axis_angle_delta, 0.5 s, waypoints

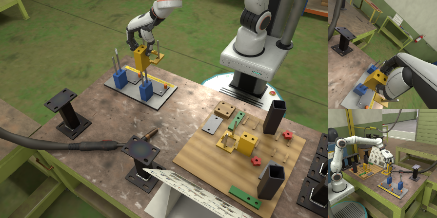R 577 -309 298, -3 -2 -100, 6 -100 1, 29, tips 22 41 176, 33 92 177, 9 92 177, -14 62 80, -31 60 72. Base. Camera 1274 324 981, -52 -40 -76, -57 82 -5

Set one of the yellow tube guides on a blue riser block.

position: 0.0 0.0 0.1; rotation: 0.05 0.01 -1.00 7.6; gripper: 1.5; thumb: 0.2 3.5 -1.3; index: -0.2 -1.7 -0.5; middle: -0.1 -2.1 -1.0; ring: 0.0 0.0 0.0; little: 0.1 0.0 0.0
